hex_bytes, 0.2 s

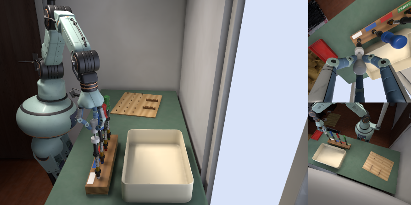R -217 468 807, 3 100 0, 85 -2 52, 15, tips 0 -15 145, 12 8 146, -15 9 146. Base. Camera 776, 1 41 91, 100 -3 0

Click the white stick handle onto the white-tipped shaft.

806802845800800800E20800800800800800800800800800800800800
